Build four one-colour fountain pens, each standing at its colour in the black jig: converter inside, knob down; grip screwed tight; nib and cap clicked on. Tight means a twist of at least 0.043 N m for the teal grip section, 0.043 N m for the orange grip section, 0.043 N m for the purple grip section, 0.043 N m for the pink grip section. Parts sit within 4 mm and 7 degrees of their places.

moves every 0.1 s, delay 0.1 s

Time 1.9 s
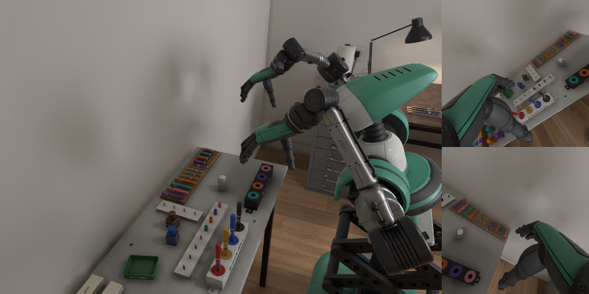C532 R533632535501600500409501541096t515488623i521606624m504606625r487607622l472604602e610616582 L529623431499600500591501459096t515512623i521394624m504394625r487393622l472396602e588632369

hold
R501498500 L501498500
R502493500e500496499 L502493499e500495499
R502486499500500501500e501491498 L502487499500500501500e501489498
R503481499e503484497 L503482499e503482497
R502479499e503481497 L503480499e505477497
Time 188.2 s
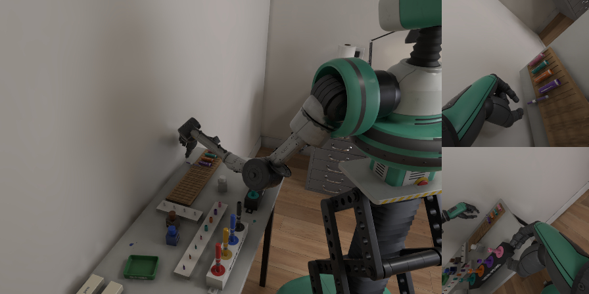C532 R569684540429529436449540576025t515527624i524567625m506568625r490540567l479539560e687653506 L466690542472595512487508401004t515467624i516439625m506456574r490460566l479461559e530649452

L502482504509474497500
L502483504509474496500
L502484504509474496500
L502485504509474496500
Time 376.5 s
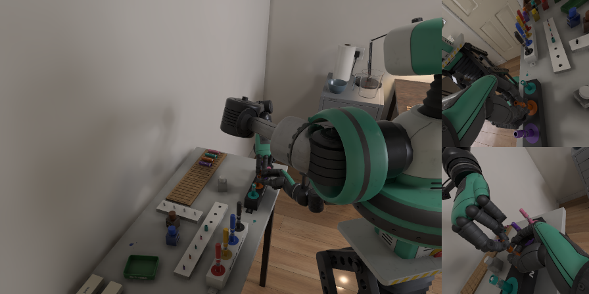C532 R534691499405521522522500597007t516536624i524558625m506557624r489543556l478542551e654663450 L533681501500600500493500600002t514460623i524443625m506444625r490457556l478458551e512605454

Lt500500499
L501500500500496500500t500501500i500499500m500499500
L500500500500485500500t500502500i500498500m500498500
L500499500500471500500t500503500i500497500m500497500
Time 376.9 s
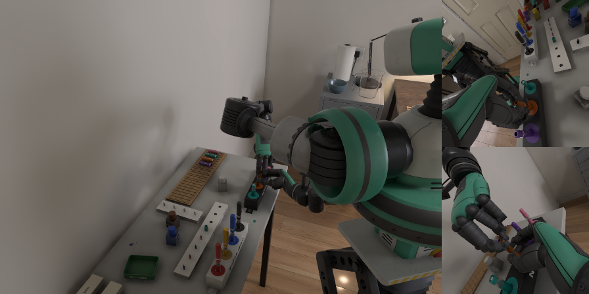C532 R534691499405521522522500597007t516536624i524558625m506557624r489543556l478542551e654663450 L534681501500600500491500600006t514462623i525441625m506442625r490457556l478458551e512605453

L499499500500457500500t500507501i499495500m500495500r500501502l500501501e483502484
L498500499500447500500t501507501i499495500r500502506l501502505
L498499499499442500500r500501504l500502504
Rt502526489i498490496m500486493 L498500498499441500500t501503500i499500500m500499500r500501507l501502504e467498461
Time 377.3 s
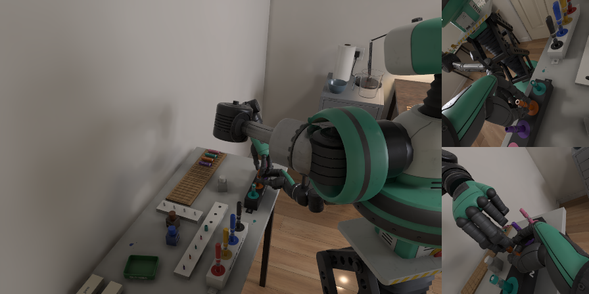C532 R534691498405521522522500598007t515535624i524558625m506557624r489543556l478542551e654663450 L533681501500600501440499580016t514467624i524435625m506437625r490459558l478459552e505606448

L499499499500441500500i500502500l500501504
L499499498500441500500r500501505
L499499498500441500500l500500503e474491451
L499499498500443500500
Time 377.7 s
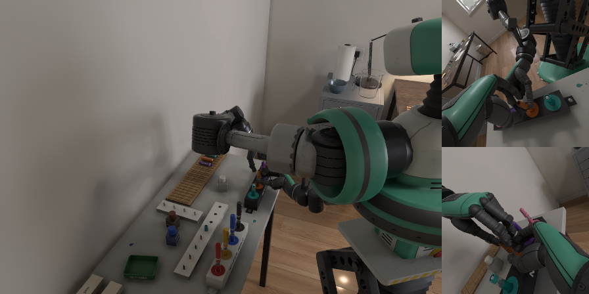C532 R534691498405521522522500598007t516535624i523558625m508557624r489543556l478542551e654663450 L533681501499600499400499508019t515470624i524436625m506436625r490460565l478461558e492605431

Rm497485492 L500499498501450500500
L501500498501458500500e491484475
L501500498500462500500
L501499499500465500500
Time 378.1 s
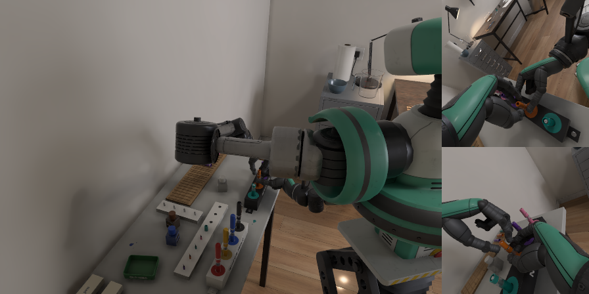C532 R534691498405521522522500598007t516535624i523558624m508557624r489543556l478542551e654663450 L532681500499600499420499440019t515470624i524436625m506436625r490460566l479461559e485600417

L502500499500469500500
L501500499500471500500
L501500499500470500500
L501500499500466500500e500505499
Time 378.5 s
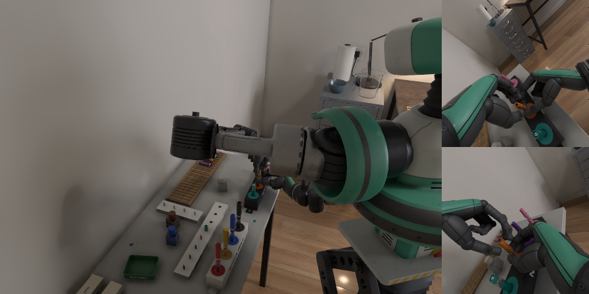C532 R534691498405521522522500597007t516535624i523558624m508557624r489543556l478542551e654663450 L533681500500600499454499411019t515470624i524436625m506436625r490460566l479461559e484596413

L500500500500462501500
L500499501500459501500
L501499500500453501500
L501499500500446501500e511509535
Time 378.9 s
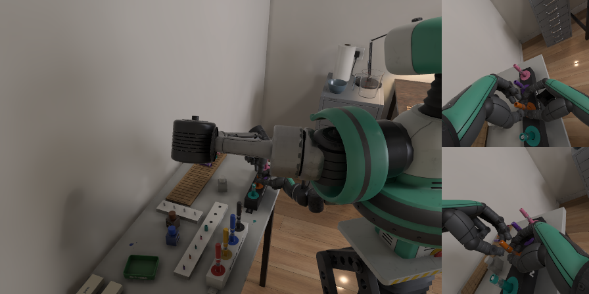C532 R534691498405521522522500597007t516535624i523558624m508557624r489543556l478542551e654662450 L533681500500600499504499400019t515470624i524436625m506436625r490460566l479461559e484599414

L501500501500442501500
L501500501499440501500e523511550
L502500501499440501500
L502500500499442501500
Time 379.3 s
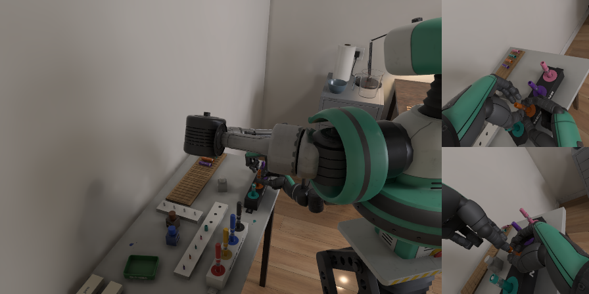C532 R534691498405521522522500597007t516535624i523558624m508557624r489543556l478542551e654663450 L533681500501600500574500433019t515470624i524436625m506436625r490460566l479461559e491603430

L501500500499449501500e526514533
L501500500498459501500
L501500500499476500500
L501500499499491500500
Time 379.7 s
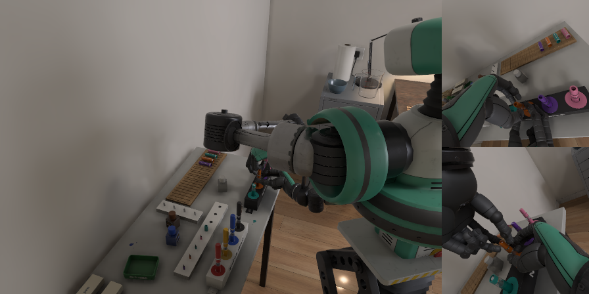C532 R534691498405521522522500597007t516535624i523558624m508557624r489543556l478542551e654663450 L534681500500600501600500499019t515470624i524436625m506436625r490460566l479461559e501609443

hold
hold
L500500500t500499500i500503500m500502500
L500500499t500496500i500505500m500505500
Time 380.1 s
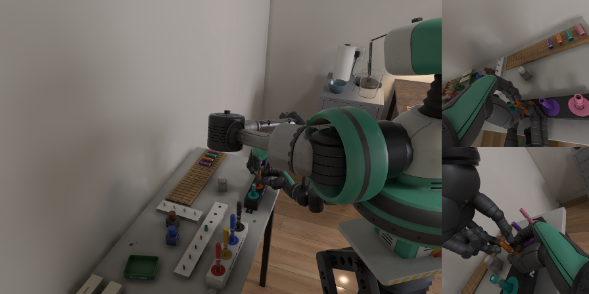C532 R534691498405521522522500597007t516535624i523558624m508557624r489543556l478542551e654663450 L534681500500600500600500507019t515470624i524436625m506436625r490460566l479461559e502610444

Rt503527489i499491497 L499500499500501500500i500505500
L500499499500502500500t500496500i500506500m500505500
L500499500t500496500i500506500m500505500
L500500500500503500500i500501500m500505500
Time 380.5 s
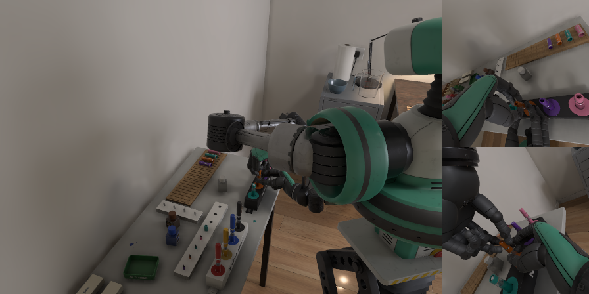C532 R534691498405521522522500597007t516535624i524558625m508557624r489543556l478542551e654663450 L534681500500600500600500505011t515466624i524441626m506441625r490460566l479461559e502610444

L500500500500514499500t500496500m500505500
L500500499500529499500t500498499i499504499m500501499
L499500498501543500500t500493498i498508498m500503498r500499498l500500499e479485476
L499500498501553500500t501488496i498510497m500505497r500500497l501500497
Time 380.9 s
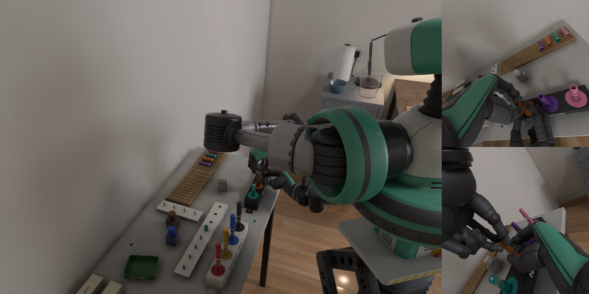C532 R534691499405521522522500597007t517536624i524558625m508557624r489543556l478542551e654663450 L534681500500600500599500485005t515464624i524442626m506445626r490460566l479461559e499608441

L499500498500558499500t501486495m500506497
L499500499500559499500t501485495m500507497r500500497l501499497e476487453
L499500499501558499500t501485494i498509496r500500497l501499497
L499499499501557499500m499507496
